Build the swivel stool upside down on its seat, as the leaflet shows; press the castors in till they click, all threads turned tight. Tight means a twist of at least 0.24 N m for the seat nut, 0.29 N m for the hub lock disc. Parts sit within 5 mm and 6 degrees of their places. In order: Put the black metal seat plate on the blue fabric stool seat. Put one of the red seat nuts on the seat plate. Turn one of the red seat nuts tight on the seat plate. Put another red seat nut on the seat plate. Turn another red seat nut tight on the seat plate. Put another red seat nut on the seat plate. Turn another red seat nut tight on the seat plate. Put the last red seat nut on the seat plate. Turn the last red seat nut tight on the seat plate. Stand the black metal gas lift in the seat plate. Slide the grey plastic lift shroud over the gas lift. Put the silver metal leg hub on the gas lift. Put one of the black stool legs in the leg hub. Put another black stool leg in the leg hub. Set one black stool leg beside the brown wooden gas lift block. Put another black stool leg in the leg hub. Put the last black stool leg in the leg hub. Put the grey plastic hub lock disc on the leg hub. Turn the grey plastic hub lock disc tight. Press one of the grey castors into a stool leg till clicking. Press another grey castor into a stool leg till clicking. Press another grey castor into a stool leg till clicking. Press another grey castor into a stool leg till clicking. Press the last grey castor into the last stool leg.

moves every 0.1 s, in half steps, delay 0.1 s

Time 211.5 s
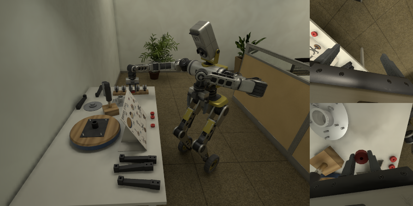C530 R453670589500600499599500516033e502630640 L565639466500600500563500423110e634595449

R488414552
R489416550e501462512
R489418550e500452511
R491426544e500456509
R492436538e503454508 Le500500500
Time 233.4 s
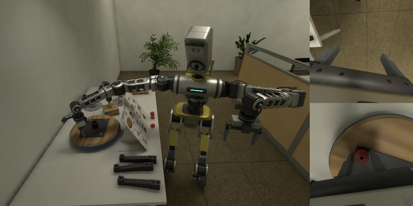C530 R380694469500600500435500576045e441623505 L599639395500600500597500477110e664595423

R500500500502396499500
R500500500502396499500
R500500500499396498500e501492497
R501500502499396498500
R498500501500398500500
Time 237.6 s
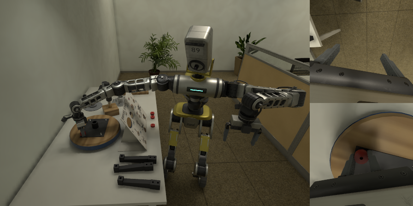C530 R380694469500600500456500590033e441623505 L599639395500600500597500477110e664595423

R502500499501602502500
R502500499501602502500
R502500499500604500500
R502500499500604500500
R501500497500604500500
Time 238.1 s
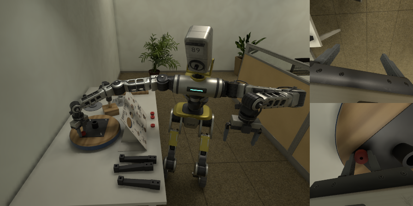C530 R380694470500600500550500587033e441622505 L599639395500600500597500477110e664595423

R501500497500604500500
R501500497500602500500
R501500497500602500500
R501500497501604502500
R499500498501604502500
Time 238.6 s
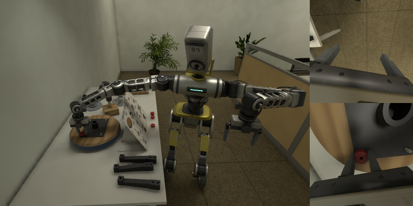C530 R380694470500600500600500507033e441622505 L599639395500600500597500477110e664595423

R499500498500580500500
R499500498498538501500
R499500498501510502500
hold
hold
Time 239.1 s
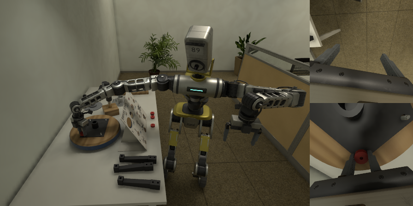C530 R380694470500600501588500452033e441623505 L599639395500600500597500477110e664595423

R499500498498500501512
hold
hold
hold
R501500502501476502500
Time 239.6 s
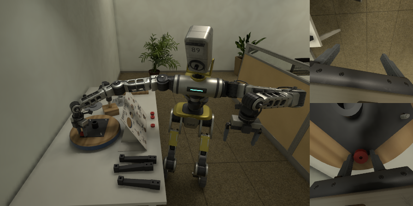C530 R380694469500600500588500452045e441623505 L599639395500600500597500477110e664595423

R501500502503434501500
R500500500502406499500
R499500498499398498500
R500500500500396500500
R500500500500396500500
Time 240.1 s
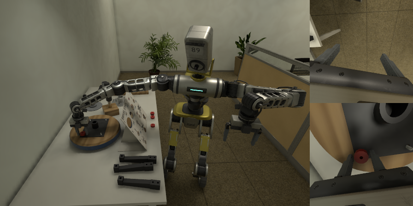C530 R380694469500600500598500522045e441623505 L599639395500600500597500477110e664595423

R500500500500398500500
R500500500500398500500
R500500500500396500500
R500500500502396499500
R500502500502396499500
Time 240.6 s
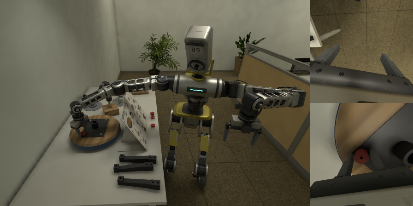C530 R381694469500600500536500593045e441623505 L599639395500600500597500477110e664595423

R500500500500396500500
R500500500500396500500
R500500500500396500500
R500500500499398498500
R500500500500398500500
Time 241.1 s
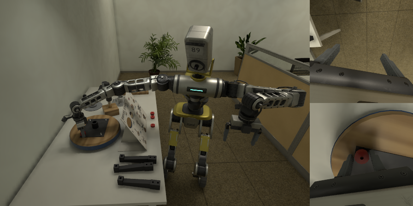C530 R381694469500600500442500582045e441623505 L599639395500600500597500477110e664595423

R500500500500396500500
R500500500500396500500e499494498
R500500500502396499500
R498500501500396500500
R500500500499398498500
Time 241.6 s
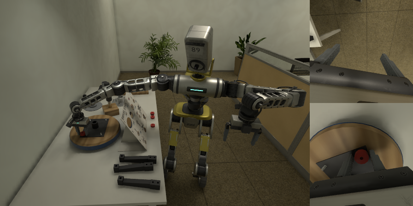C530 R380694469500600501400500498045e441623504 L599639395500600500597500477110e664595423

R500500500500398500500
R500500500500396500500
R500500500502396499500
R500500500502396499500
R500500500500396500500
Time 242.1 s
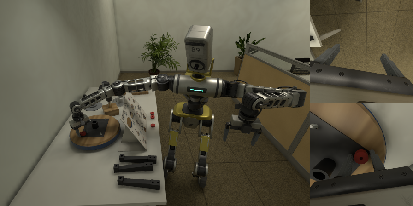C530 R380694469500600501446501416045e441623504 L599639395500600500597500477110e664595423

R500500500500396500500
R500500500500398500500
R500500500500420500500
R500500500500462500500
R500500500
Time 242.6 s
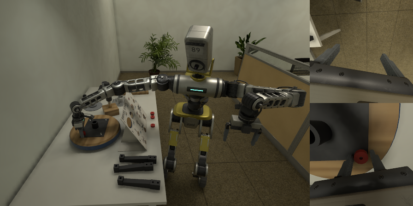C530 R380694469499600500527501404045e441623505 L599639395500600500597500477110e664595423

hold
hold
R500500500500500500495
hold
hold
R500500500500500500495
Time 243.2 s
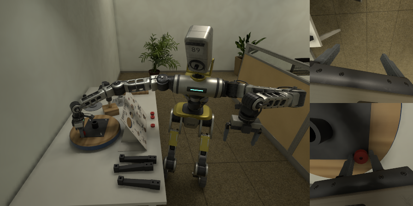C530 R380694469499600501528501404040e441623505 L599639395500600500597500477110e664595423

hold
R500500500500500500495
hold
hold
R502500499500524500500
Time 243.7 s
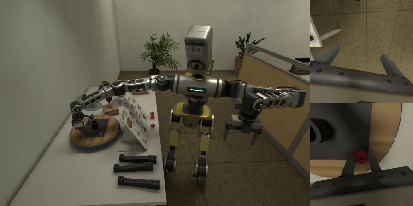C530 R380694470499600501528501404033e441623505 L599639395500600500597500477110e664595423

R502500499500564500495
R502500499500592500500
R502500499500602500500
R502500499500604500500
R502500499500606500500
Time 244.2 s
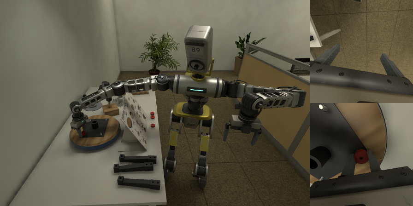C530 R380694470500600501459501409033e441623505 L599639395500600500597500477110e664595423

R502500499500606500500
R502500499498604501500
R502500499498604501500
R501500497500604500500
R501500497500604500500
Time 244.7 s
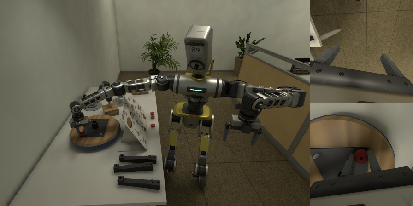C530 R380694470500600501401501483033e441624505 L599639395500600500597500477110e664595423

R501500497501604502500e501492502
R502500499501604502500
R502500499501604502500
R499500498501604502500
R499500498501604502500
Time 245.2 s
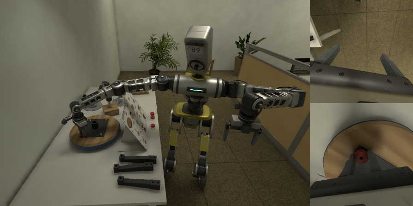C530 R380694470501600500432500573033e441623504 L599639395500600500597500477110e664595423

R499500498501604502500
R499500498501602502500
R500500500501602502500
R500500500501604502500
R500500500501604502500
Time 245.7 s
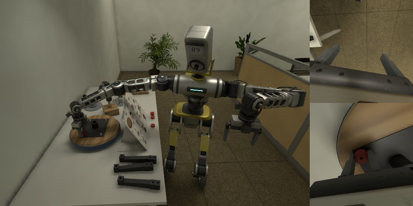C530 R380694469500600500522500597033e441623505 L599639395500600500597500477110e664595423

R499500498501604502500
R499500498501604502500
R500500500501604502500
R500500500501604502500
R500500500500604500500
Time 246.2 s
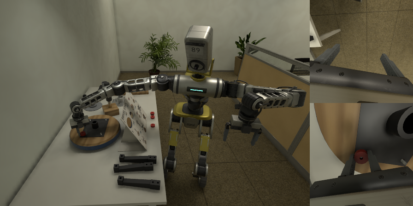C530 R380694469500600500594500535033e441623505 L599639395500600500597500477110e664595423

R500500500500604500500
R499500498501604502500
R500500500501580502500
R500500500501538502500
hold
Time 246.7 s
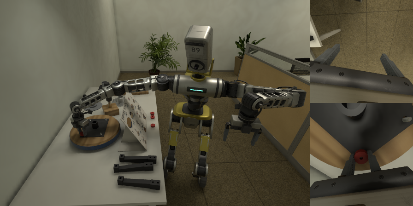C530 R380695469500600500589500454033e441623505 L599639395500600500597500477110e664595423

hold
R500500500501500502512
hold
hold
R498500501
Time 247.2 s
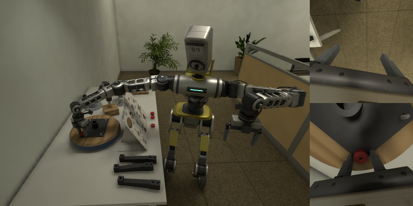C530 R381695469500600501588501452045e441623505 L599639395500600500597500477110e664595423

R500500500500492500500
R500500500500456500500
R500500500500418500500
R500500500500400500500
R500500500500396500500
